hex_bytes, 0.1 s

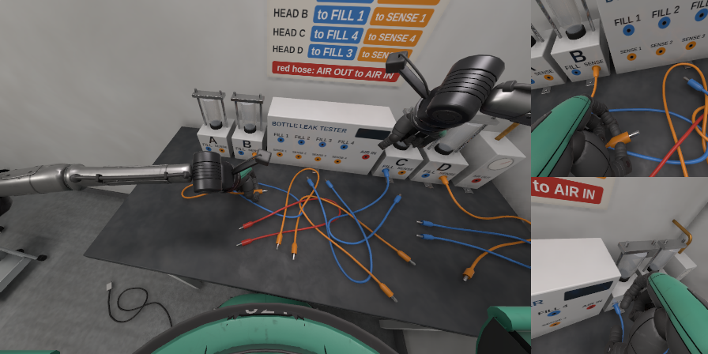R 304 299 350, -15 96 22, 82 0 57, 13, tips 18 27 107, 17 67 108, 7 43 74, -10 40 66, -21 40 59. L -22 440 291, 39 91 -13, 8 -17 -98, 1, tips 18 -35 106, 19 -57 108, 6 -45 62, -10 -43 56, -22 -42 51. Base. Head 0 47. Camera 1349, 0 78 63, 100 0 0

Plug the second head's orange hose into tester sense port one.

800800800800800800DCB8008008008008008008008008008008008008008008008517BC81A861855686FFF800800800800800800800800800800800800800800800800800800800800
